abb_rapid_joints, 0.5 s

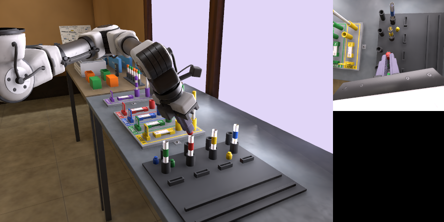R joints -25 97 86 133 110 98 72, 612 -233 935, 50 2 -87, 3 -100 0, 8. Torso joints 609. Base. Camera 147 -703 1239, 60 72 -36, 77 -64 -1
MoveAbsJ [-24.6,97.5,86.4,132.6,110.3,97.7,71.7], vmax, fine, tool0;
g_MoveTo 8.3;
Set_torso [609.1];
Set_base [0.0,0.0,0.0];

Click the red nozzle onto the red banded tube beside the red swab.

MoveAbsJ [-24.5,96.7,87.8,133.4,113.2,98.0,70.8], vmax, fine, tool0;
g_MoveTo 0.1;
